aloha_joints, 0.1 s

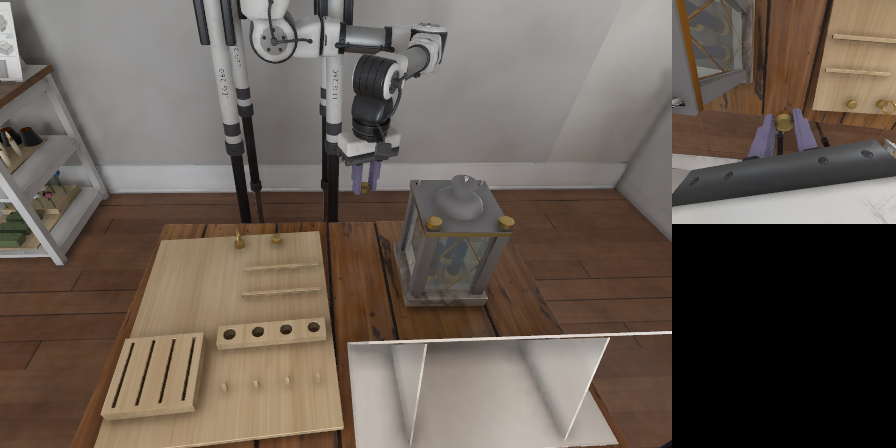R joints -94 86 85 129 89 96 -54, 564 186 190, 0 0 -100, 33 -94 0, 25. Torso joints 673. Base. Camera 1183 65 646, -74 8 -67, 8 100 3
[-1.639, 1.506, 1.478, 2.247, 1.561, 1.684, -0.944, 0.23, 0.673, 0.000, 0.000, 0.000]

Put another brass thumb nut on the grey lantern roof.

[-1.654, 1.539, 1.434, 2.191, 1.514, 1.699, -1.244, 0.00, 0.673, 0.000, 0.000, 0.000]
